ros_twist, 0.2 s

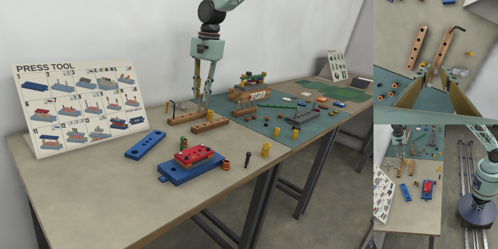R 799 -380 964, 0 0 -100, 98 -19 0, 32. Base. Camera 491 623 1292, 31 -85 -42, -92 -38 10

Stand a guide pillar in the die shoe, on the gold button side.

twist: {linear: {x: 0.001, y: 0.004, z: -0.012}, angular: {x: 0.00, y: 0.00, z: 0.00}}
gripper: {position: 0.032}
cmd_vel: {linear: {x: 0.000, y: 0.000}, angular: {z: 0.00}}
